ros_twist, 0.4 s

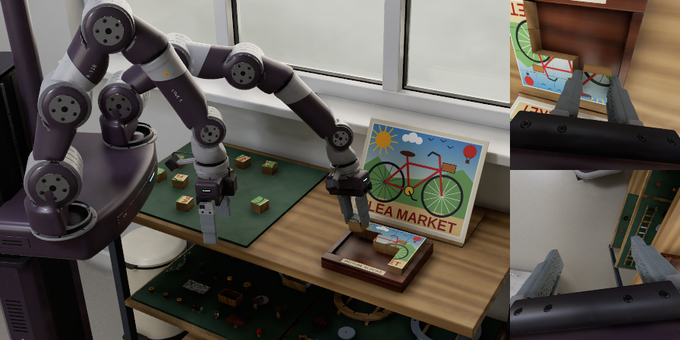R 343 -74 251, 0 0 -100, 0 100 0, 94. L 605 233 91, 22 -9 -97, -87 43 -24, 35. Base. Camera 739 -1333 1085, -21 85 -48, 98 21 -6

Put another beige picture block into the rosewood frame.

right_twist: {linear: {x: -0.001, y: 0.000, z: 0.000}, angular: {x: 0.00, y: 0.00, z: 0.00}}
right_gripper: {position: 0.094}
left_twist: {linear: {x: 0.035, y: -0.008, z: -0.002}, angular: {x: -0.06, y: -0.05, z: 0.15}}
left_gripper: {position: 0.027}
cmd_vel: {linear: {x: 0.000, y: 0.000}, angular: {z: 0.000}}
